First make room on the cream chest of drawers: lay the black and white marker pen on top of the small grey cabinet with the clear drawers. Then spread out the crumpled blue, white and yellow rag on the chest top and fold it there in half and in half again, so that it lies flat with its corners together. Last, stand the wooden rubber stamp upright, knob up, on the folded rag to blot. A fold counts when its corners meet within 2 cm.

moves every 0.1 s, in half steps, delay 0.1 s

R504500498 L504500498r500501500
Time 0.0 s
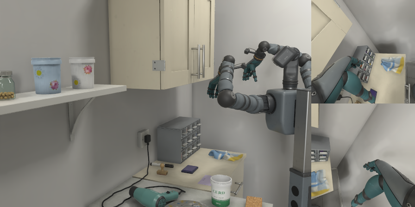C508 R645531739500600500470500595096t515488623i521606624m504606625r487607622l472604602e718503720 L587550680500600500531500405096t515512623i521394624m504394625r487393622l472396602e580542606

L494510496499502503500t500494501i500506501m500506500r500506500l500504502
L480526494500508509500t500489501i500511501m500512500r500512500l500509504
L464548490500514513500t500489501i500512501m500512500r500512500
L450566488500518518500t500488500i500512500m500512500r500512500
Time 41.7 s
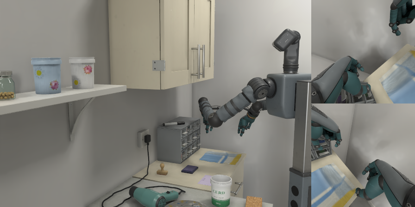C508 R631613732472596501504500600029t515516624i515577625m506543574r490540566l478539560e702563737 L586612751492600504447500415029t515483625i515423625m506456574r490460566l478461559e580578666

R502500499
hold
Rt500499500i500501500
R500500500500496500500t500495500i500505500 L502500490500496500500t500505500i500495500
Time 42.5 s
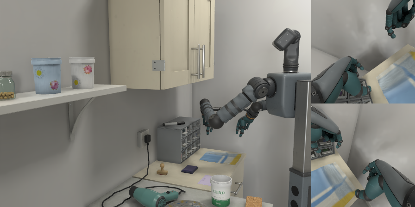C508 R628615734474597499495499600036t515512624i515582625m506543574r490540566l478539560e703562738 L585614745493600504457501410036t515488625i515418625m506456574r490460566l478461559e580579660

R484514519502474499500 L499516443502464495500
R484514519502474499500 L499516443500464496500
R484514519503474496500 L499516443500464496500
R484516517503474496500 L501516442502464495500
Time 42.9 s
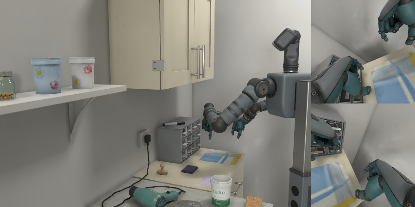C508 R625618738476597496475498597036t515512624i515582625m506543574r490540566l478539560e705561739 L584618733496600504483503401036t515488625i515418625m506456574r490460566l478461559e580581644

R484516517502474499500e500488504 L501516442502464495500
R484514519502474499500 L500516445500464496500e538516446
R484512519501474497500 L500516445500464496500
R485514516503474496500 L500516445500464496500
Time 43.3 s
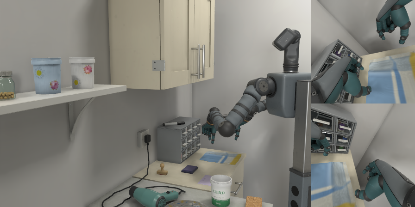C508 R621622742480598493456498590036t515512624i515582625m506543574r490540566l478539560e705558740 L584622721499600505511505401036t515488625i515418625m506456574r490460566l478461559e586583630

R484514517503474496500 L499516443500464496500
R484514517501476497500 L499516443500464496500
R484514517502474499500 L501516442500464496500
R484516517502474499500 L501516442500464496500
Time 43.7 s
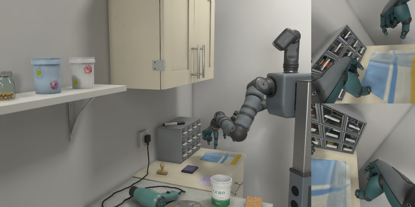C508 R617626746484598490439498580036t515512624i515582625m506543574r490540566l478539560e704557740 L583625709502600506538505408036t515488625i515418625m506456574r490460566l478461559e598585618

R484516517503474496500 L501516442500464496500
R482516513503474496500 L502518448502466495500
R482518509503474496500e472488493 L503520456502466495500
R484520499502474499500e470492492 L506522475500464496500
